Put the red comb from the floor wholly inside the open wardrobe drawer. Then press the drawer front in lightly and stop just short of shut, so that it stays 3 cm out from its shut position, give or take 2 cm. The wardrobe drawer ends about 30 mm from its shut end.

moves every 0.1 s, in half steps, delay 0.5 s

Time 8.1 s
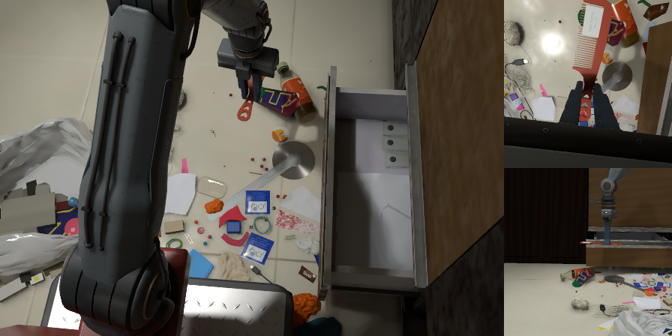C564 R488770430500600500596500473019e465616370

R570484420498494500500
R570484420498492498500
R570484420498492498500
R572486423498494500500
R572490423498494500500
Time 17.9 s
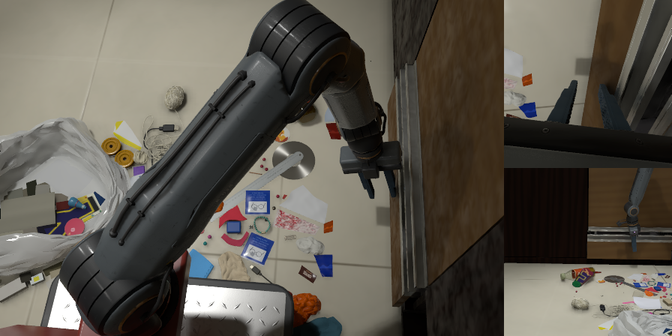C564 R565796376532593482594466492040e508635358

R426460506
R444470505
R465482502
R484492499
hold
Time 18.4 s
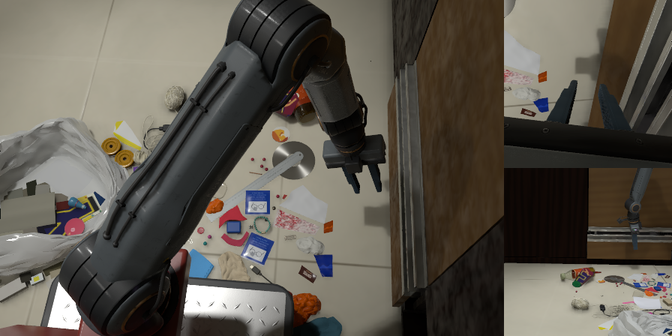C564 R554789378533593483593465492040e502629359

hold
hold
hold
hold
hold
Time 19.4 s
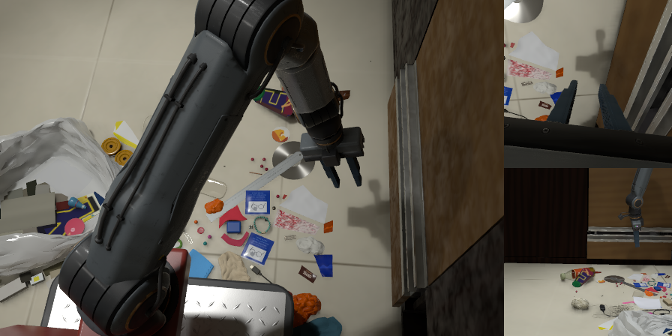C564 R543784378533593482594466492040e493621359

hold
hold
hold
hold
hold
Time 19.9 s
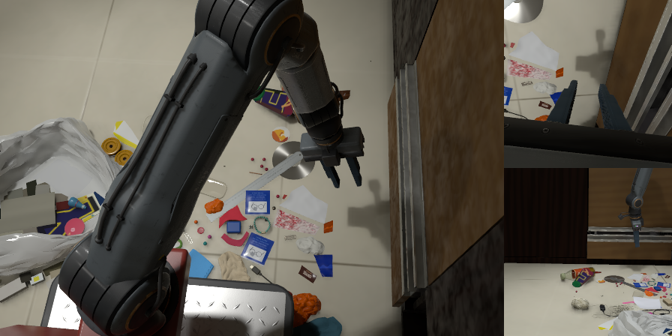C564 R543784378533593482594466492040e493621359

done
